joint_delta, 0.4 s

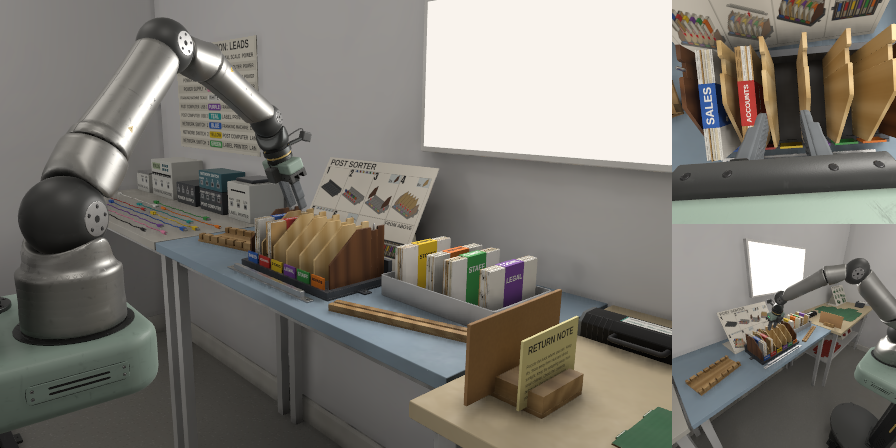R joints -37 42 -10 77 -6 42 33, 648 325 986, 37 1 -93, 4 -100 0, 36. Torso joints 526. Base. Camera -140 -875 1238, 59 78 -21, 80 -61 0

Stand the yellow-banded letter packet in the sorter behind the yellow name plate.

R606479524537518468398500
